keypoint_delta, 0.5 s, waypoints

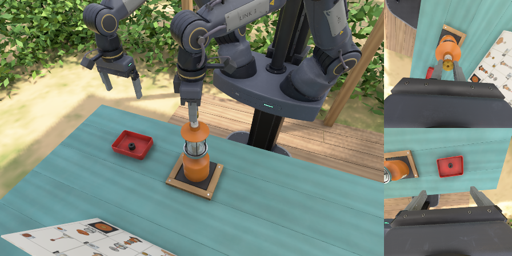R -243 434 601, 0 100 0, -92 0 40, 110. L -11 412 455, 0 100 0, -10 0 -99, 25. Base. Camera 710, -3 72 70, 100 4 0

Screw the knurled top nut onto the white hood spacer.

R502500499500500499500499499 L501502499502500509500500492 B500500500
